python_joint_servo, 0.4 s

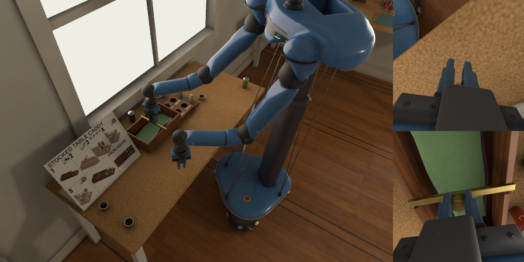R joints -5 38 52 0 -90 -40, 649 -170 856, 0 0 -100, 70 -71 0, 23. L joints -6 17 82 0 -99 96, 538 169 833, 0 0 -100, 100 0 0, 17. Torso joints 717. Base. Camera 647 1031 2050, -14 -66 -74, -98 20 1
right.servo_j([-0.080, 0.666, 0.899, 0.002, -1.566, -0.698])
right.gripper.move(0.023)
left.servo_j([-0.101, 0.296, 1.427, 0.003, -1.727, 1.673])
left.gripper.move(0.017)
torso.move(0.717)
base.move(0.000, 0.000, 0.000)

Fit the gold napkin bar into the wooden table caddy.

right.servo_j([-0.080, 0.670, 0.866, 0.000, -1.537, -0.700])
right.gripper.move(0.000)
left.servo_j([-0.101, 0.296, 1.429, 0.003, -1.727, 1.673])
